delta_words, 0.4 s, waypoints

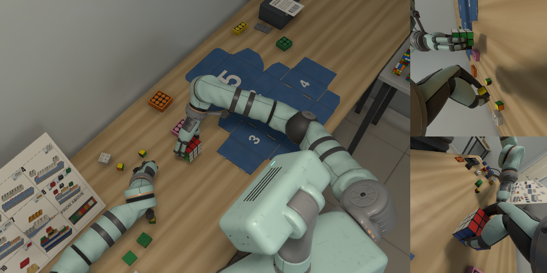R -58 1104 666, 0 100 0, -64 0 -77, 50, tips 13 9 105, 20 71 105, 5 71 105. L -207 1118 592, -56 70 43, -59 2 -81, 7, tips 13 -24 104, 13 -50 105, 5 -37 53. Base. Camera 1185, -1 84 54, 100 1 0

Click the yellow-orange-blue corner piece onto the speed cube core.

R right 2 down 3 away 4 cw 20 close 15t504543485i498476496m499478494 L right 0 close 7t500489497i502510496m500499499 B500500500
